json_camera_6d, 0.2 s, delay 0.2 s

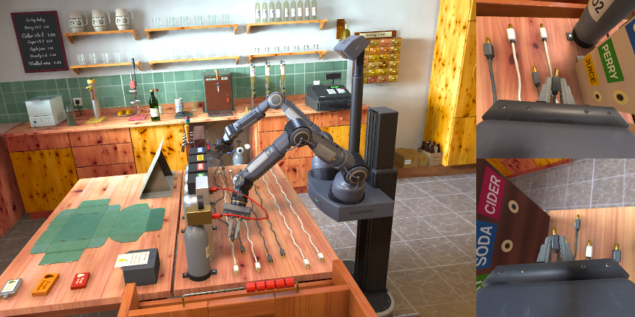R -118 -20 2196, -37 60 71, 92 14 36, 15. L -20 310 1423, -18 94 -28, -98 -15 11, 15. Base. Camera 823, -5 -94 -33
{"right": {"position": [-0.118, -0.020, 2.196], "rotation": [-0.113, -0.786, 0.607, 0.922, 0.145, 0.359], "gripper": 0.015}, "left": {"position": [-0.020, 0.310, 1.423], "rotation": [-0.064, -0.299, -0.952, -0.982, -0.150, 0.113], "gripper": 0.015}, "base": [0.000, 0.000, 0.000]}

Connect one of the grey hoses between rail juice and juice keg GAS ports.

{"right": {"position": [-0.100, -0.030, 2.105], "rotation": [-0.343, -0.768, 0.541, 0.826, 0.027, 0.562], "gripper": 0.000}, "left": {"position": [0.005, 0.292, 1.435], "rotation": [-0.369, -0.314, -0.875, -0.913, -0.056, 0.405], "gripper": 0.000}, "base": [0.000, 0.000, 0.000]}
